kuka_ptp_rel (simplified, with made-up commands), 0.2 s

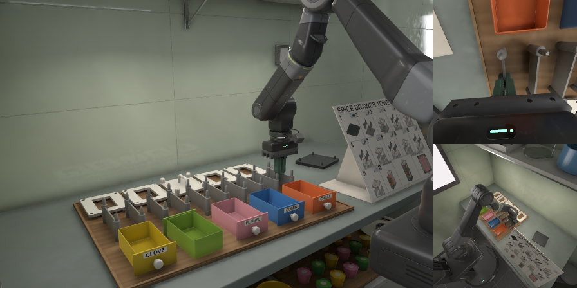R joints 2 56 81 0 43 3, 595 -83 39, 0 0 -100, 8 100 0, 3. Torso joints 515. Base. Camera -141 702 410, 79 -57 -24, -59 -80 -3

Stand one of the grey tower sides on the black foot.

PTP_REL {A1 0.44, A2 -2.97, A3 -0.40, A4 0.00, A5 3.41, A6 0.06}
GRIP(0.0)
